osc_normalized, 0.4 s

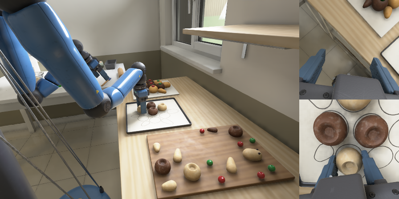R 503 -35 23, 0 0 -100, -34 -94 0, 50. L 438 251 173, 52 5 -85, 10 -100 0, 94. Base. Camera 12 -675 459, 59 68 -43, 74 -67 -6

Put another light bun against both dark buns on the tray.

[0.000, -0.002, -0.034, -0.002, 0.004, 0.000, -0.24, 0.000, 0.000, 0.000, 0.000, 0.000, 0.000, -1.00, 0.000, 0.000, 0.000]
